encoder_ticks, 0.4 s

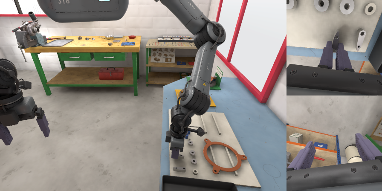R joints 65 56 -95 126 -77 -26 157, 307 -243 259, 0 0 -100, 0 100 0, 94. L joints 36 41 -81 80 -51 -31 -6, 362 259 41, 0 0 -100, 87 -50 0, 13. Torso joints 617. Base. Camera 753 -5 613, -82 25 -52, 30 95 -1
2784,2687,970,3478,1177,1749,3834,94,2457,2518,1125,2958,1467,1692,1980,13,617,0,0,2048

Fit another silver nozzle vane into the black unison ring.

2783,2686,970,3477,1178,1748,3834,94,2460,2648,1131,3154,1417,1668,2055,0,618,0,0,2048
